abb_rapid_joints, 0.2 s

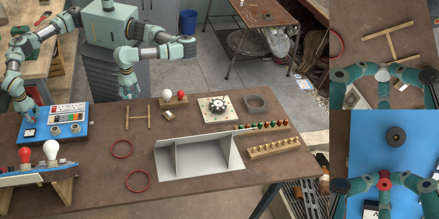R joints 88 22 -91 61 -124 104 85, 629 -170 876, 0 0 -100, -21 98 0, 16, tips 0 -16 147, 14 9 146, -13 8 146. L joints 118 60 -107 123 -109 108 -117, 394 290 999, 0 0 -100, -80 -60 0, 19, tips 0 16 146, 16 -10 146, -16 -9 146. Torso joints 322. Base. Camera 1208 791 1903, -64 -24 -73, -36 93 1
T_ROB_R: MoveAbsJ [87.6,21.8,-91.5,61.2,-123.8,104.5,84.8], vmax, fine, tool0;
T_ROB_R: g_MoveTo 16.1;
T_ROB_R: Set_thumb [0.0,-16.0,146.5];
T_ROB_R: Set_index [14.4,8.8,146.3];
T_ROB_R: Set_middle [-12.8,8.4,146.3];
T_ROB_L: MoveAbsJ [117.5,59.9,-106.6,123.0,-109.2,108.1,-117.0], vmax, fine, tool0;
T_ROB_L: g_MoveTo 19.3;
T_ROB_L: Set_thumb [0.0,16.0,145.9];
T_ROB_L: Set_index [15.9,-9.6,145.7];
T_ROB_L: Set_middle [-15.8,-9.4,146.0];
Set_torso [322.1];
Set_base [0.0,0.0,0.0];

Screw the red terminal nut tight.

T_ROB_R: MoveAbsJ [85.6,21.7,-86.9,61.3,-129.1,108.1,124.0], vmax, fine, tool0;
T_ROB_R: g_MoveTo 1.5;
T_ROB_R: Set_thumb [0.0,-2.4,139.9];
T_ROB_R: Set_index [-0.7,-1.2,137.3];
T_ROB_R: Set_middle [2.2,-4.4,136.3];
T_ROB_L: MoveAbsJ [117.6,59.9,-106.6,123.1,-109.2,108.1,-117.0], vmax, fine, tool0;
T_ROB_L: g_MoveTo 4.4;
T_ROB_L: Set_thumb [1.0,6.9,141.9];
T_ROB_L: Set_index [2.1,-2.2,138.8];
T_ROB_L: Set_middle [-3.5,-3.0,139.9];
Set_base [-0.1,0.0,0.0];
